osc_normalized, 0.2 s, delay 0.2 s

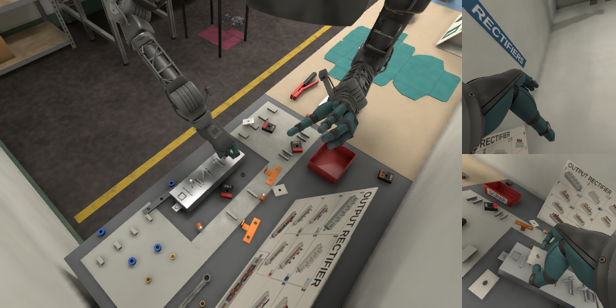R 342 -117 79, -10 5 -99, 39 92 1, 25, tips 17 19 107, 17 73 108, 6 45 63, -10 43 55. L 460 93 395, 77 -61 -15, -50 -44 -75, 96, tips 15 12 123, 21 -106 124, 4 -106 125, -13 -107 122. Base. Camera 843 51 805, -56 -16 -81, -31 95 3

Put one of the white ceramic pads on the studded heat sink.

[0.000, -0.002, -0.086, 0.000, 0.000, 0.000, 0.81, 0.000, 0.000, 0.000, 0.000, 0.000, 0.000, 0.000, 0.000, 0.000, 0.000, 0.000, 0.000, 0.000, 0.000, 0.000, 0.000, 0.000, 0.000, -1.00, 0.000, 0.000, 0.000, 0.000, 0.000, 0.000, 0.000, 0.000, 0.000, 0.000, 0.000, 0.000, 0.000, 0.000, 0.000]
